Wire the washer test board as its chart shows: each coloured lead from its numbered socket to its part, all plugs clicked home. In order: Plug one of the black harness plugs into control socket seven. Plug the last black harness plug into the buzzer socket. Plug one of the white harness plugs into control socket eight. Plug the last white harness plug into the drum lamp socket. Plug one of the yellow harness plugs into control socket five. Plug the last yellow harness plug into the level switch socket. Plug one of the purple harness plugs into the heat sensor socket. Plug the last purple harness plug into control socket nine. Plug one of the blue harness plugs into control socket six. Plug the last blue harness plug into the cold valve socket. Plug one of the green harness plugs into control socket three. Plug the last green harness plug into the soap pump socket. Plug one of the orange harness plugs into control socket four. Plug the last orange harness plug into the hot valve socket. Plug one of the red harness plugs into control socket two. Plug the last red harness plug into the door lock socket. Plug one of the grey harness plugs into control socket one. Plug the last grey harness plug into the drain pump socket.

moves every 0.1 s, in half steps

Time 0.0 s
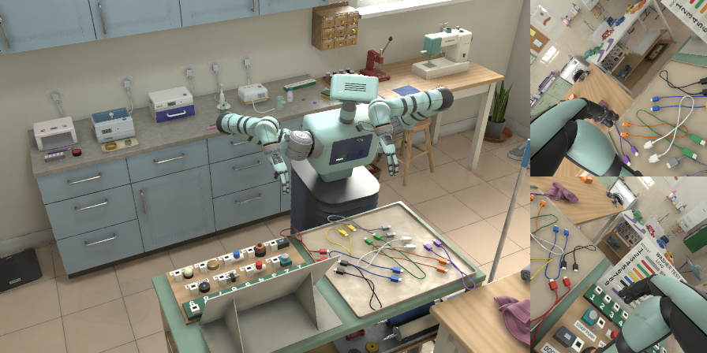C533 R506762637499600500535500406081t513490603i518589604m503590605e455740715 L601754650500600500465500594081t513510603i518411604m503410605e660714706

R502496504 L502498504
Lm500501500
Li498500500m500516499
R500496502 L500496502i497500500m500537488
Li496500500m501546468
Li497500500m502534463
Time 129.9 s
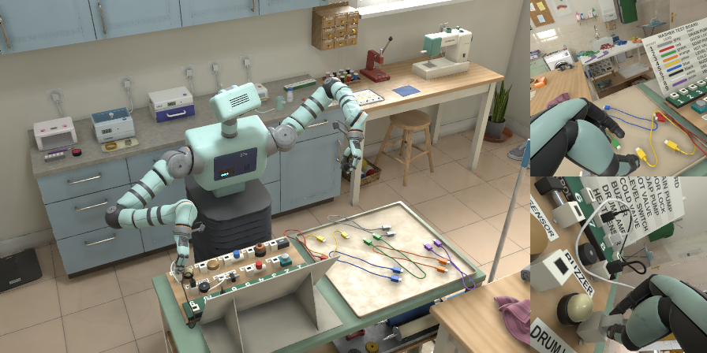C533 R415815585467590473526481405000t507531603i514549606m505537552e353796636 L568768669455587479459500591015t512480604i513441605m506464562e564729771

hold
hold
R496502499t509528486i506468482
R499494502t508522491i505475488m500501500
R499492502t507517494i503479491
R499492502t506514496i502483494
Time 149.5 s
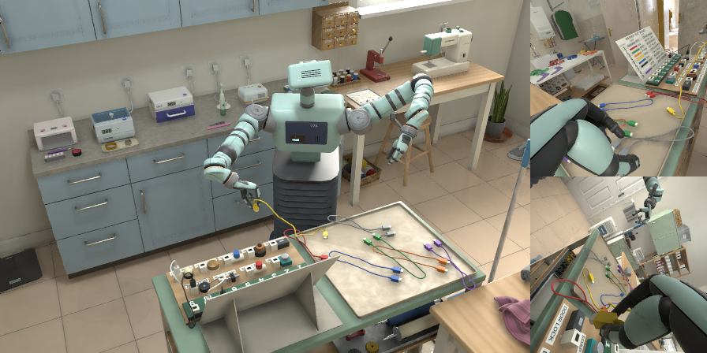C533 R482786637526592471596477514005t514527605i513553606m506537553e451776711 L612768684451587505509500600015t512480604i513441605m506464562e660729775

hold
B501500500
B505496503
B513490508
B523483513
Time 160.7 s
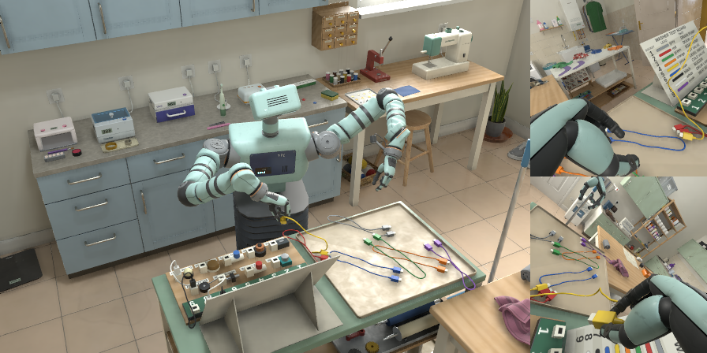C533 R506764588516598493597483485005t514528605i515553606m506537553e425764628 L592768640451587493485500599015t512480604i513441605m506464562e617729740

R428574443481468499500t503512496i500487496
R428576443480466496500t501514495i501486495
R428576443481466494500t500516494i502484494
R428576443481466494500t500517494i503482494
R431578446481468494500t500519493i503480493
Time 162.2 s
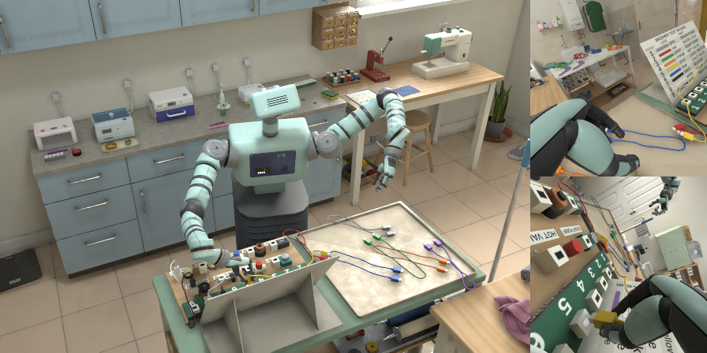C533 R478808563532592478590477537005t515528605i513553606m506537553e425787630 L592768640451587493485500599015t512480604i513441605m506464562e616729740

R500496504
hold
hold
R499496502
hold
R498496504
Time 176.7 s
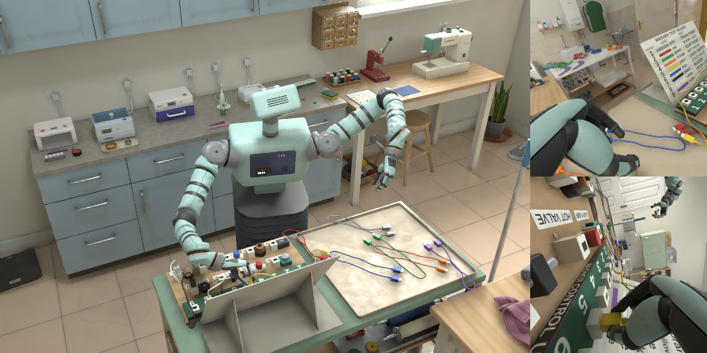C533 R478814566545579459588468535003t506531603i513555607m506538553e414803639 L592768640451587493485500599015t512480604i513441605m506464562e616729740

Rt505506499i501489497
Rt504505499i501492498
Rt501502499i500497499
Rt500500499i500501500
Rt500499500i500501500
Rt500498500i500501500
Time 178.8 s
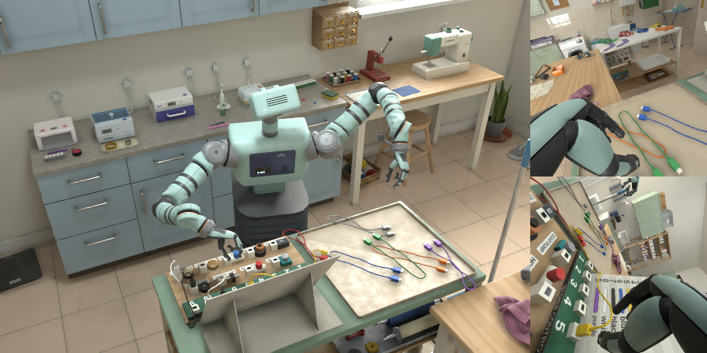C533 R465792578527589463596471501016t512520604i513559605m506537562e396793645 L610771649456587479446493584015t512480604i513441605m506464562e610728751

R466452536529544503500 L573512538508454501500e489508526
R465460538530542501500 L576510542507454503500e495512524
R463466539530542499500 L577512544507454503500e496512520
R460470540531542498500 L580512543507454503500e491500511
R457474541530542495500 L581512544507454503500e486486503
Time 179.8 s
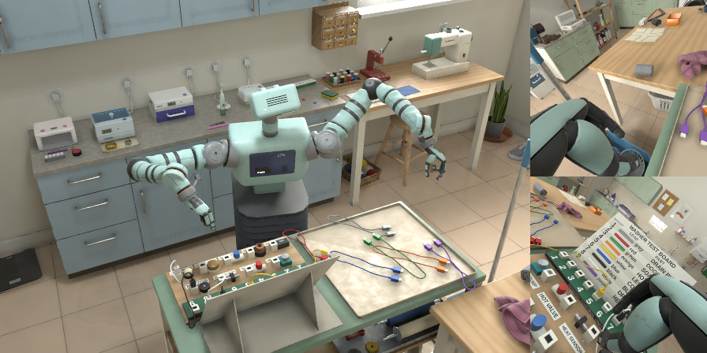C533 R442777600522598500559487420016t512520604i513559605m506537562e372763668 L655779671474587457403477512015t512480604i513441605m506464562e605725757

R453478541526538485500 L581512544502454505500e507492477
R457478541522534483500 L576512542502456505500e512496477
R465480538518530483500 L568510539502460505500
R467478534516530483500 L569510537502460505500
R460472534514532482500e526430575 L577514540500456506500
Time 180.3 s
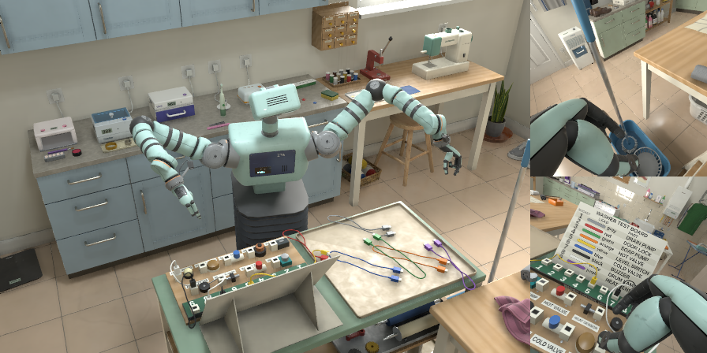C533 R433772610540591508529496404016t512520604i513559605m506536562e374732693 L676783682487586450408471473015t512480604i513441605m506464562e608724751

R464474531512528481500e508476559 L575512539500456506500
R470480525509522484500e502492544 L567508536500458506500
R480488518506514490500e500498526 L555508529498464504500
R490494509e501500509 L544506524499472502500
Re500502500 L528504516499482502500
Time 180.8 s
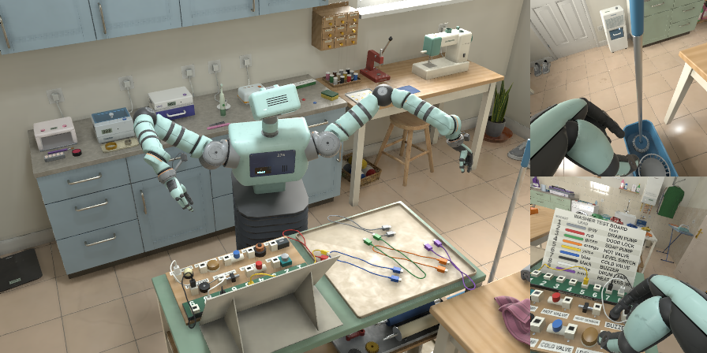C533 R428768615550586507515500401016t512520604i513559605m506536562e376728704 L692786690500585447423465446015t512480604i513441605m506464562e614727744

L512500507500492500500
hold
hold
hold
hold
hold
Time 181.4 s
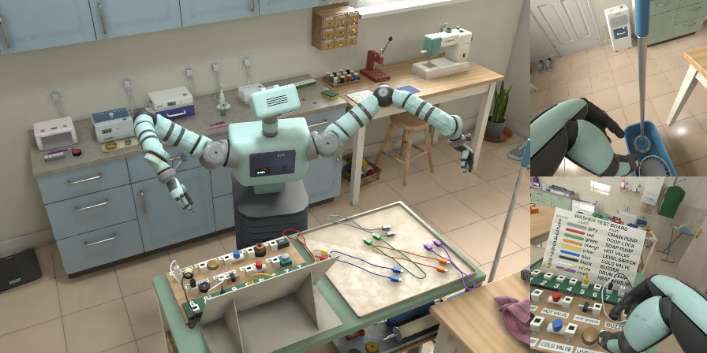C533 R428768615550587507515500401016t512520604i513559605m506536562e376728703 L693786690501585447424466444015t512480604i513441605m506464562e614727743

L500498500
hold
hold
hold
B501498500
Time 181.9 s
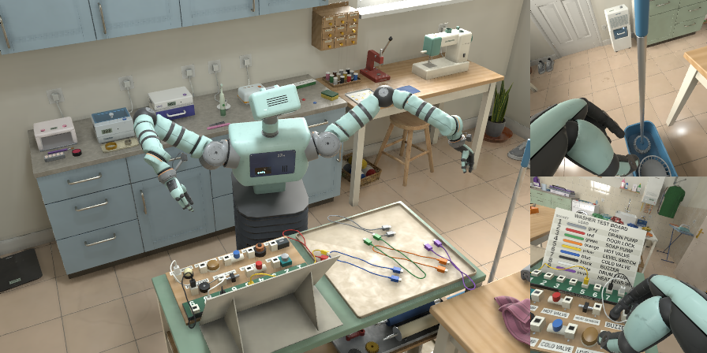C533 R428768615549587507515500401016t512520604i513559605m506536562e376728703 L693786690501585447424466444015t512480604i513441605m506464562e614727743

B502494500
B503488500
R494502500 B505481501
B507475501
B509468501
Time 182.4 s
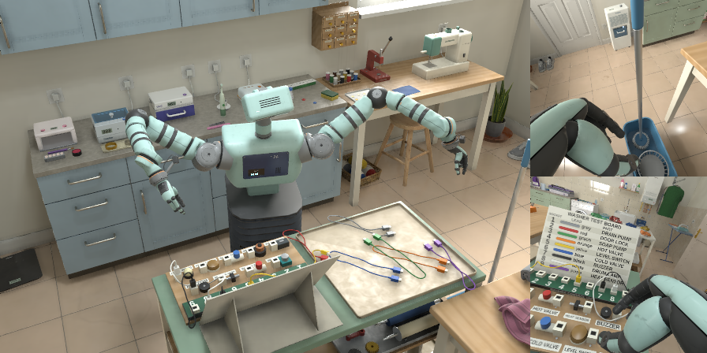C533 R419769610549587507515500401016t512520604i513559605m506536562e368729700 L684786686501585447424466444015t512480604i513441605m506464562e606727739

B510462501
B511457502
B513453502
B515448502
B516443502
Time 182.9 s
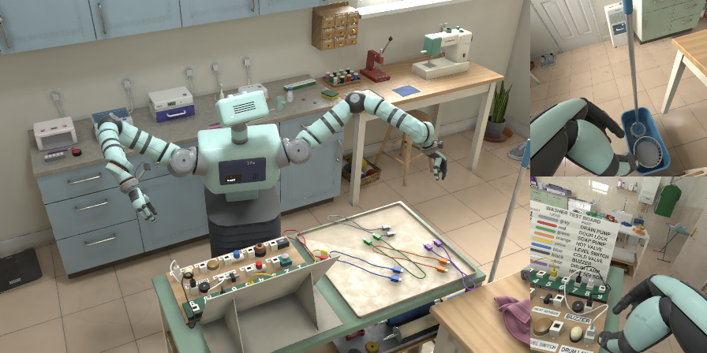C533 R395768599549587508516500401016t512520604i513559605m506536562e345728688 L660786677501585447425466444015t512480604i513441605m506464562e583727730

B516440502
L496494500 B517437502
B518435503
B518433503
B519431502
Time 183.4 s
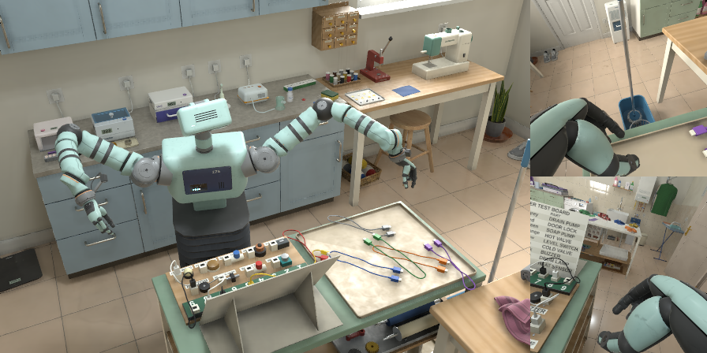C533 R366769585549587508517500401016t512520604i513559605m506536562e312728672 L630786665502585447425466443015t512480604i513441605m506464562e550727716

B519431502
B519431503
B519432503
B518433502
B517435502
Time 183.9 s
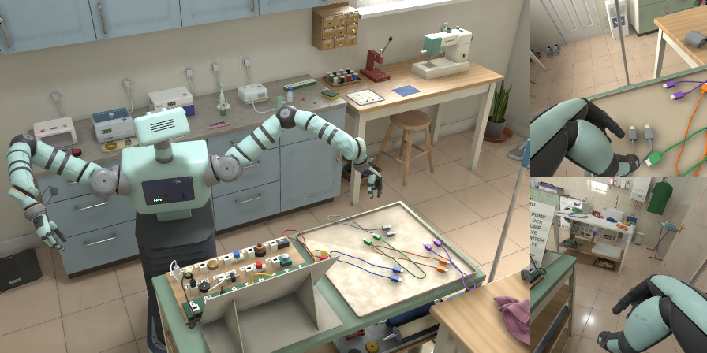C533 R328769566549587509518500402016t512520604i513559605m506537562e277728655 L591786648502585447426466442015t512480604i513441605m506464562e514727700

B517438502
B516441502
B515445502
B514449502
B513454502
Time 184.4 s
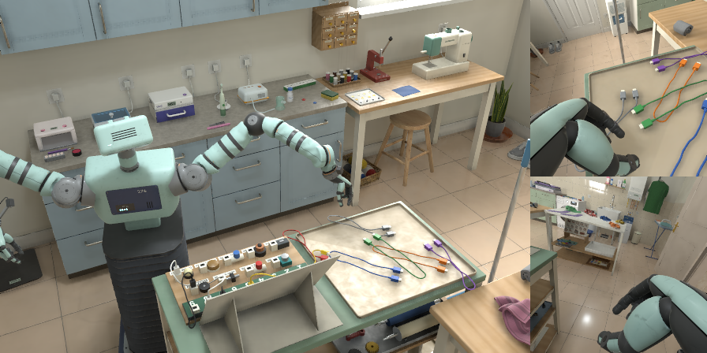C533 R300769552549586509519500402016t512520604i513559605m506536562e247728640 L562786636503585447426466442015t512480604i513441605m506464562e484727687

B511459502
B510465501
B508470501
B506476501
B505483501
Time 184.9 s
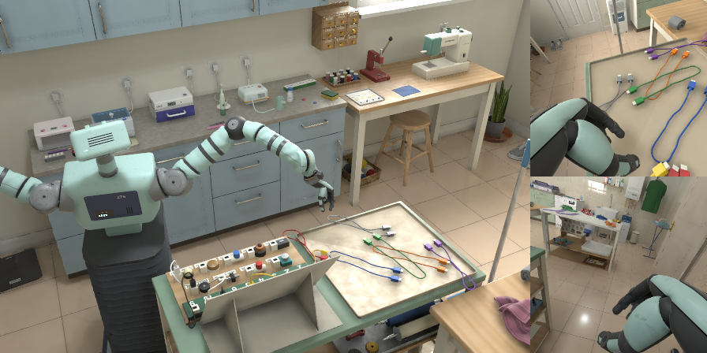C533 R284769544549586509519500402016t512520604i513559605m506536562e230728631 L546785630503585447426466441015t512480604i513441605m506464562e467727680

B503490500
hold
hold
hold
hold
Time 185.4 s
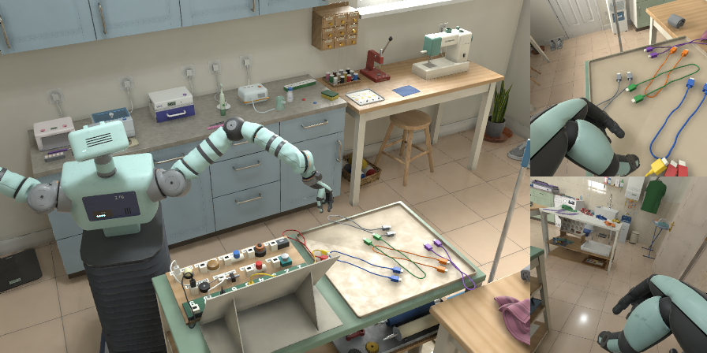C533 R284768543549587509519500402016t512520604i513559605m506536562e228728630 L546786629503585447427466441015t512480604i513441605m506464562e464727678

hold
hold
hold
hold
hold
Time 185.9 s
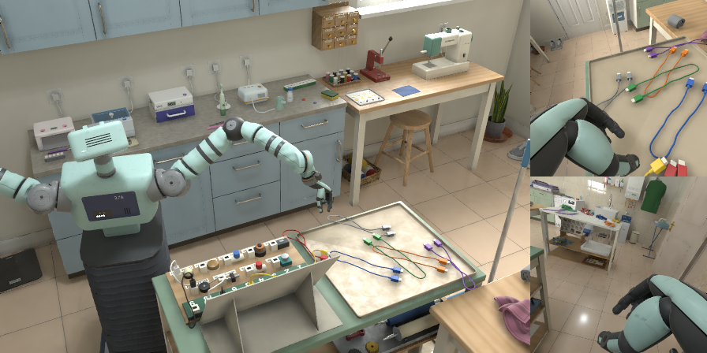C533 R283769543549587509519500402016t512520604i513559605m506536562e228728630 L546786629503585447427466441015t512480604i513441605m506464562e465727678

L498518499499502502500
L496540494
L496562489497504503500
L497576488497504503500
L499580484498504504500
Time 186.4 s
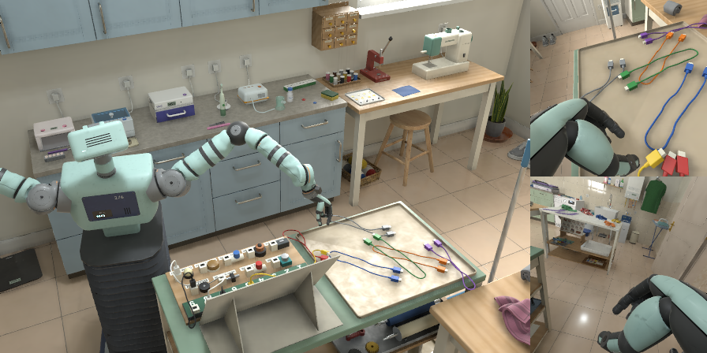C533 R283769543549587509519500402016t512520604i513559605m506536562e228728630 L545802626499584445426463444015t512480604i513441605m506464562e468731676

L497576483
L496560485
L497542488
L498520495
L498504499
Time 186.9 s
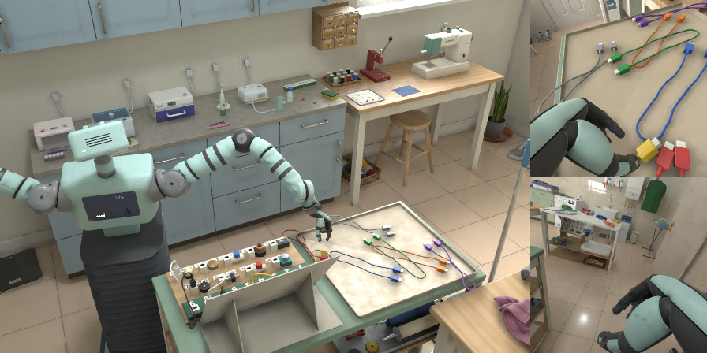C533 R284769543549587509519500402016t512520604i513559605m506536562e228728630 L545815622498584445426462445015t512480604i513441605m506464562e472736672

hold
hold
L497472501503500499500
L496452498508500497500
L494456495519502493500
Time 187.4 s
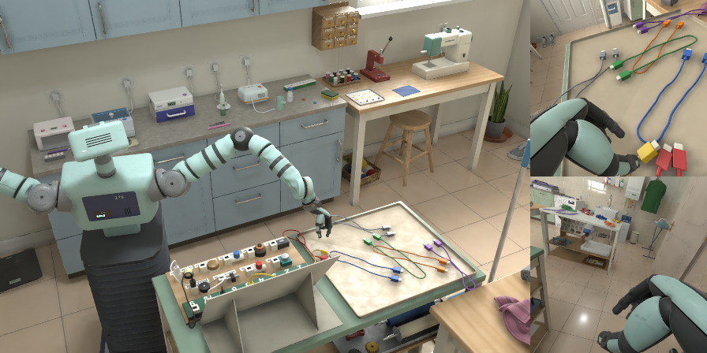C533 R283769543549587509519500402016t512520604i513559605m506536562e228728630 L544809622500586449425466443015t512480604i513441605m506464562e471734672

L489470491532502488500
L489478486538502484500
L490484484539504482500
L491504485533504484500
L495526487525504487500
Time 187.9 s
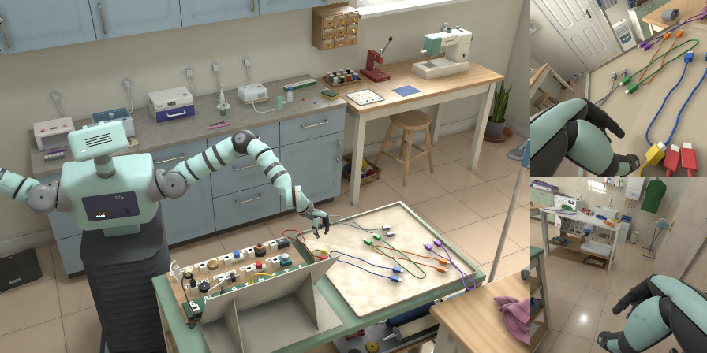C533 R283769543549587509519500402016t512520604i513559605m506536562e228728630 L542807619511597480420497439015t512480604i513441605m506464562e473735667

L500542491515504491500
L500544496
L498526499
hold
hold
hold
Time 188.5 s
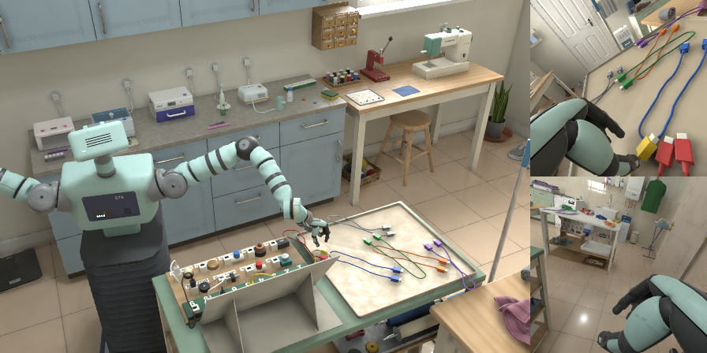C533 R283769543549587509519500402016t512520604i513559605m506536562e228728630 L543815618514598484420502440015t512480604i513441605m506464562e476740665

hold
L503506503487494505500
L504514506474488510500
L504514506471486511500
L504512506471486511500
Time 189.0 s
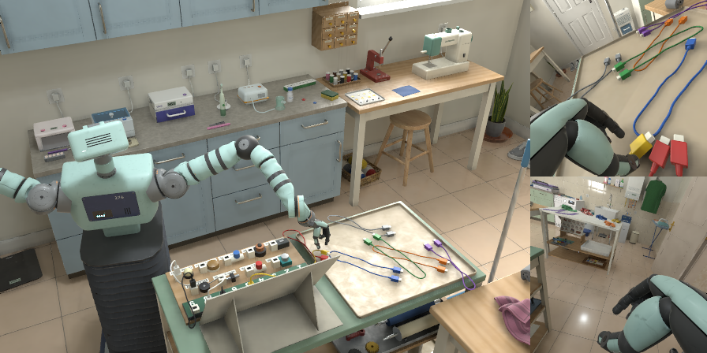C533 R283769543549587509519500402016t512520604i513559605m506537562e228728630 L543818618509594467426485435015t512480604i513441605m506464562e475740665

L504514506470484513500
L504514506473486512500
L502516501482492505500
L501514494
L499512493
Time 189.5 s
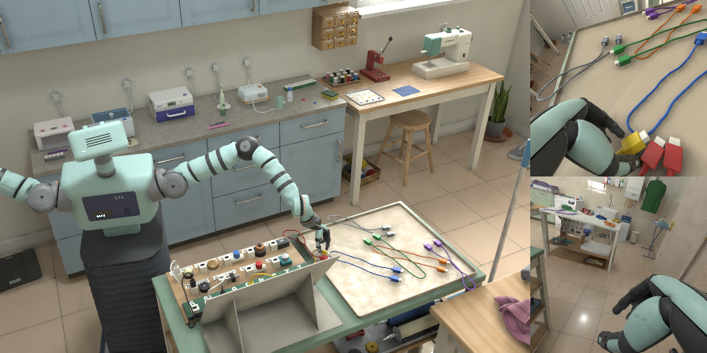C533 R283769543549587509519500402016t512520604i513559605m506536562e228728630 L544823617507588453432469433015t512480604i513441605m506464562e476741665

L500508496
hold
hold
Lt500498500i500502500
Lt500495500i500504500
hold
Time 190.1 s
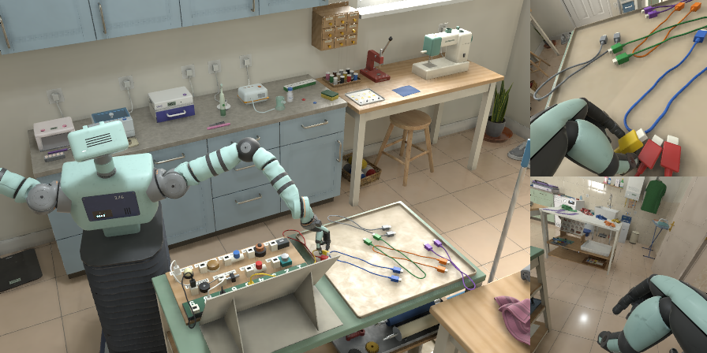C533 R283769543549587509519500402016t512520604i513559605m506536562e228728630 L545824617507588453432470433011t513477604i513443605m506464562e477742665

Lt500496500i500504500
Lt500496500i500504500
Lt500496500i500504500
Lt500499500i500501500
Lt501496498i501505498
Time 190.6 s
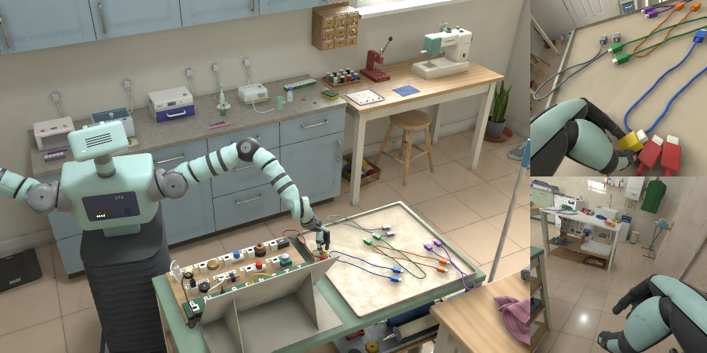C533 R283769543549587509519500402016t512520604i513559605m506536562e228728630 L545824617507588453432470433007t513474605i513446606m506464562e477742665

Lt501491497i501510497m500500498
Lt501488496i501511496m500500497
Lt501489497
L497492501t501489497i502510497m500500497
L497486501
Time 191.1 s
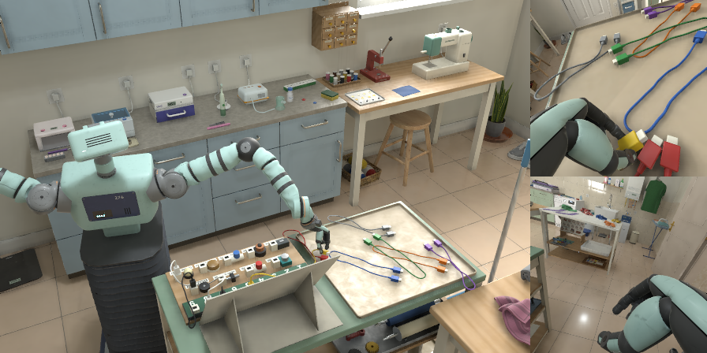C533 R283769543549587509519500402016t512520604i513559605m506536562e228728630 L544823616507588453432470433005t513473604i513448605m506464558e476742665

L499476502m500500497
L499468502
L497466501
L497468501m500500497
L499480502
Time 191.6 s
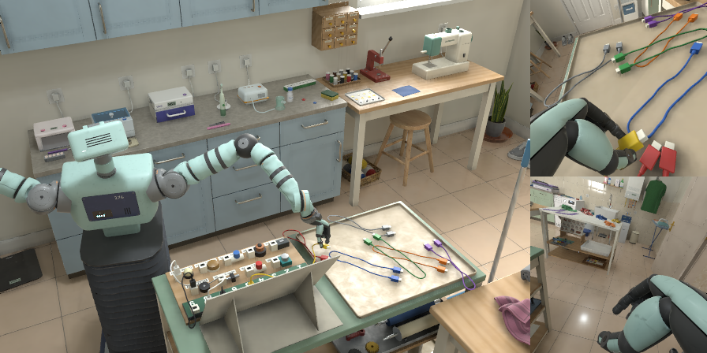C533 R283769543549587509519500402016t512520604i513559605m506536562e228728630 L544816616507588453432470433005t513473604i514447605m506464554e475739666

L499492502
hold
Lm500499499
L498492504t501487496i501513496
L497470503500502500500t502482494i503517494
L496442500502504501500t502482493i503518493
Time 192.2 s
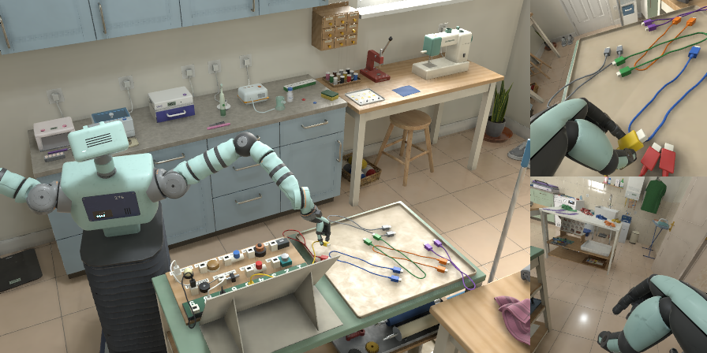C533 R284769543549587509519500402016t512520604i513559605m506536562e228728630 L544812617506588453432470434005t513473604i514448605m506463553e474737667

L492416499501508503500t502481493i503519493e485480519
L488396497503514503500
L482384492505524502500
L476378489507532503500
L471380487509540504500
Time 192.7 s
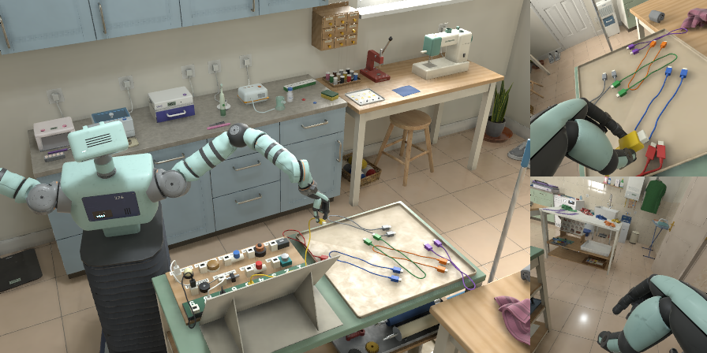C533 R283769543549587509519500402016t512520604i513559605m506536562e228728630 L540782614495591458420471448005t513473604i515448605m506463553e469730672

L469382486510546502500
L466390482510548502500
L463400481513548501500
L460416482513550500500
L457430478512550499500e513512486
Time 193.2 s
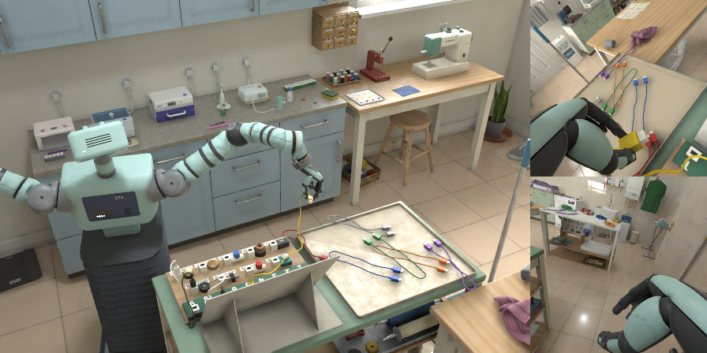C533 R283769543549587509519500402016t512520604i513559605m506536562e228729630 L530758610479594474405474482005t513473604i515448605m506463553e468729672

L455442477512550499500
L454452479512550497500
L453460478511550496500t504481493
L451466478509550495500
L448472479510552493500
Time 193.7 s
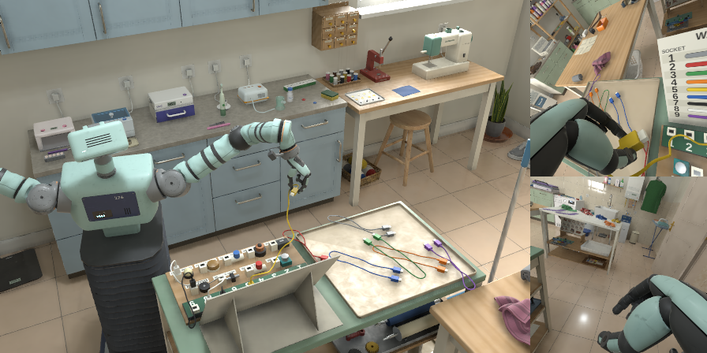C533 R283769543549587509519500402016t512520604i513559605m506536562e228728630 L518746604476597496406478526005t513473604i515448605m506463553e470731668

L448476479510552492500
L448480479509550491500
L446484478506550492500e510514492
L446488480506550492500e512516492
L446492480504550491500e510514492
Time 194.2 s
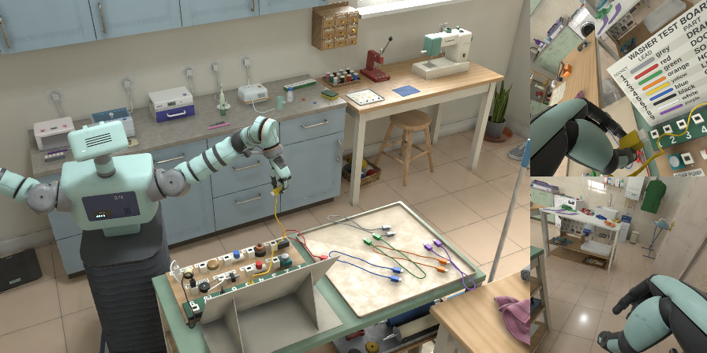C533 R283769543549587509519500402016t512520604i513559605m506536562e228728630 L502741598489598514430482569005t514473604i515448605m506463553e472734667

L446494480503550488500
L446496480503552488500
L443496481500552489500
L443498481500552489500
L445498481499550488500
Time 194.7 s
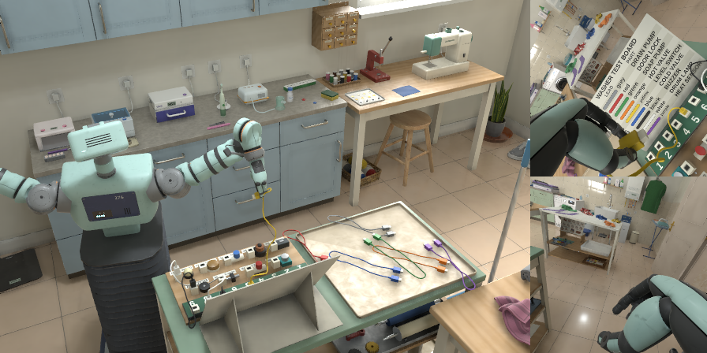C533 R283769543549587509519500402016t512520604i513559605m506536562e228728630 L488740591510598517470487594005t514473604i515448605m506463553e474737665

L447500482498550490500
L447498482496552489500
L445498481496552489500
L447498482495552491500
L447498482493552492500
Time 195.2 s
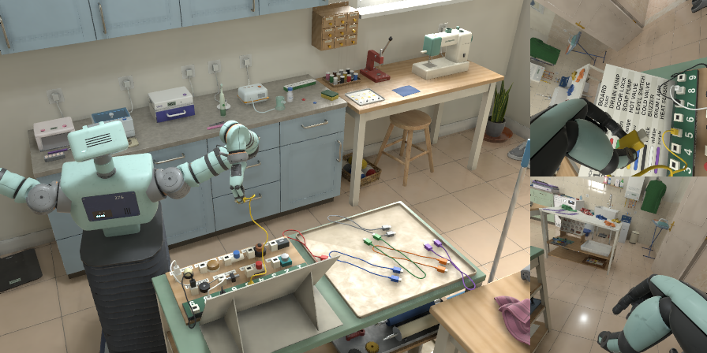C533 R283769543549587509519500402016t512520604i513559605m506536562e228728630 L473740585526596504517491598005t514473604i515448605m506463553e475738664

L448498483491552491500
L448498483491552491500
L450498484490552493500
L450498484489552495500
L452498485489552495500
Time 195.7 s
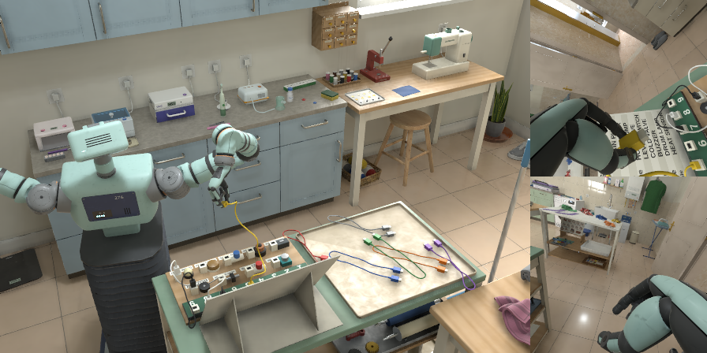C533 R283769543549587509519500402016t512520604i513559605m506536562e228728630 L461740580531594483558496581005t514473604i515448605m506463553e476740662

L454498486489552495500
L456498485488550497500t504481492
L460498486489546500500
L469498490492536499500
L478496495494526499500
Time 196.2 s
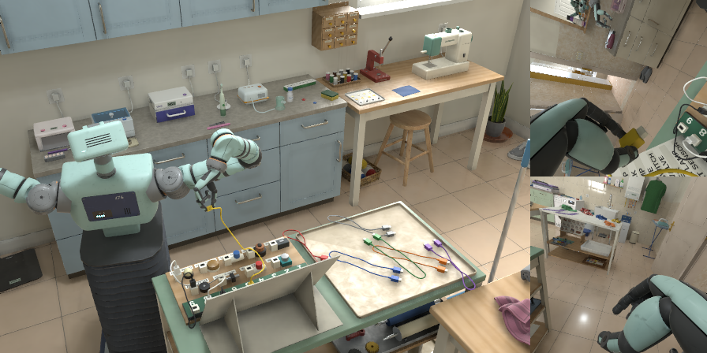C533 R283769543549587509519500402016t512520604i513559605m506537562e228728630 L449740575521589461588499547005t517472604i515448605m506463553e478743656

L487496499496514500500t500482493i501519492
hold
hold
L501498503
hold
B499500500
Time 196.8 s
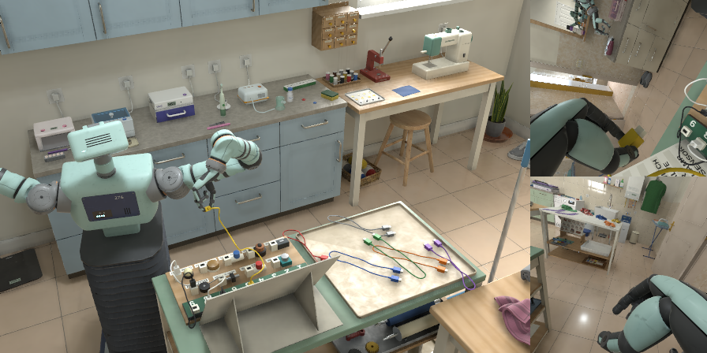C533 R283769543549587509519500402016t512520604i513559605m506536562e228728630 L448740574520589459590500544004t517472604i513448605m506463553e478744655

B490499498
Lt498482494 B476497494
B465496491
B463496491
B472497493
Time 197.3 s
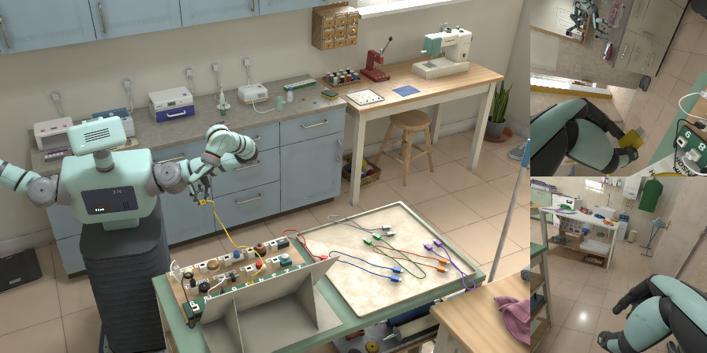C533 R277768558550587508517499401016t512520604i513559605m506536562e223728646 L442740586519589458591500542005t515473604i513448605m506463553e474743666

hold
hold
hold
hold
hold
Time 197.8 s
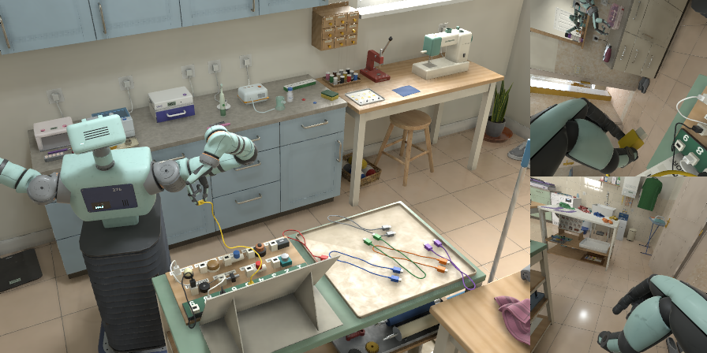C533 R276770558549587509516501401016t512520604i513559605m506537562e222729648 L441742584518590459591500541005t515473604i513448605m506463553e473744666

Lt499481493
hold
hold
hold
hold
